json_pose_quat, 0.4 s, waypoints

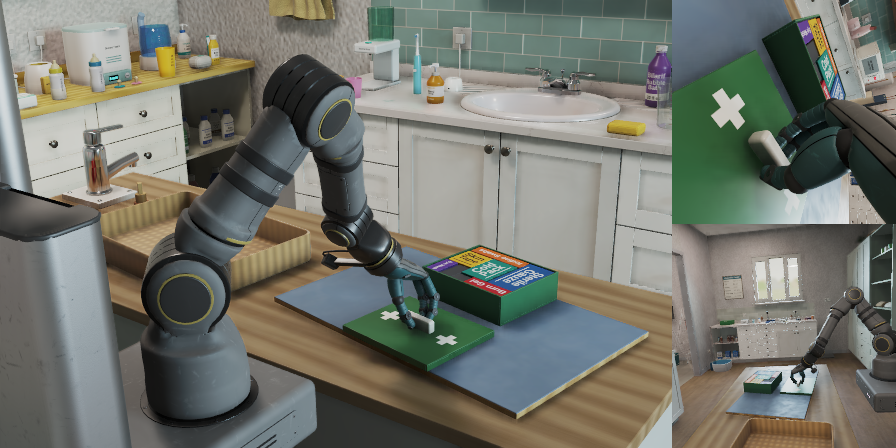R 467 -63 38, -6 -29 -95, 98 -19 0, 19, tips 13 24 105, 18 56 105, 4 55 106. Base. Camera -587 -741 657, 74 58 -34, 61 -79 -3
{"arm": {"position": [0.467, -0.063, 0.038], "rotation": [0.095, 0.761, 0.631, -0.119], "gripper": 0.019, "thumb": [0.013, 0.024, 0.105], "index": [0.018, 0.056, 0.105], "middle": [0.004, 0.055, 0.106]}, "base": [0.000, 0.000, 0.000]}

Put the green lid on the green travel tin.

{"arm": {"gripper": 0.000, "thumb": [0.013, 0.027, 0.104], "index": [0.018, 0.049, 0.105], "middle": [0.004, 0.049, 0.106]}}
